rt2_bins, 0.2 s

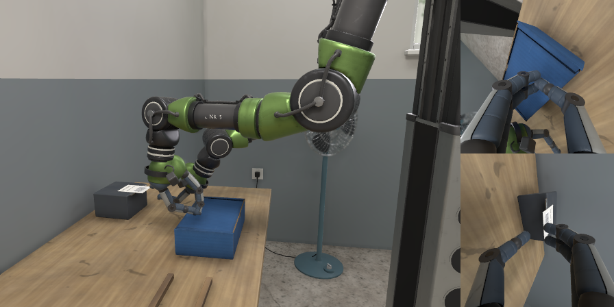R 603 -109 78, 92 -5 -39, 39 -2 92, 22, tips 0 -20 146, 12 19 147, -12 19 146. L 450 61 97, -48 -22 -85, 77 36 -53, 0, tips 0 4 144, 12 -4 146, -12 -4 145. Base. Camera 248 768 396, 16 -96 -22, -99 -16 0

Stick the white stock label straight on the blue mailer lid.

0 131 128 128 128 129 128 211 128 128 128 128 128 128 128 128 128 128 128 128 128 128 128 254 128 128 128 128 128 128 128 127 127 128 128 128
